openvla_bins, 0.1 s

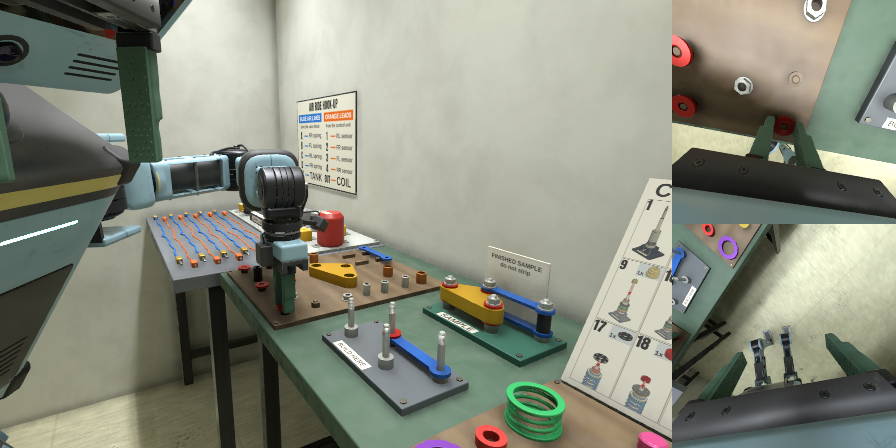R -139 -42 222, 1 98 22, -10 22 -97, 110. L -92 141 728, 0 98 22, 47 19 -86, 27. Base. Camera 317, -1 -98 -22

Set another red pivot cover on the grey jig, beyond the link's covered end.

128 128 128 128 128 128 255 128 122 126 128 128 128 1 128 128 128
